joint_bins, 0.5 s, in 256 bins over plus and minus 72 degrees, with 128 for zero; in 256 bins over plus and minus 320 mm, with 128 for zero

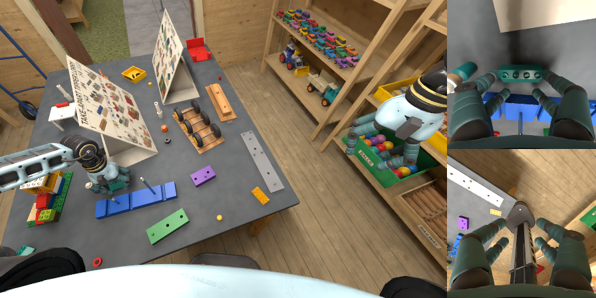R joints 108 78 -93 124 -74 101 -10, 363 -290 1127, -7 4 -100, -54 -84 0, 46, tips 19 -31 131, 19 31 131, -19 31 131, -19 -31 131. L joints 38 77 -71 98 -102 63 -42, 363 411 821, -8 -4 -100, 44 -90 0, 59, tips 19 37 131, 19 -38 131, -19 -27 130, -19 27 130. Torso joints 775. Base. Head 4 56. Camera 124 5 1463, 56 4 -83, 7 -100 0

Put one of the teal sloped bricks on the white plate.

128 128 128 128 128 128 128 105 128 128 128 128 128 128 128 128 128 128 128 128 130 138 132 137 134 132 137 104 128 127 128 128 129 128 128 130 128 128 126 128 128 128 128 128 128 128
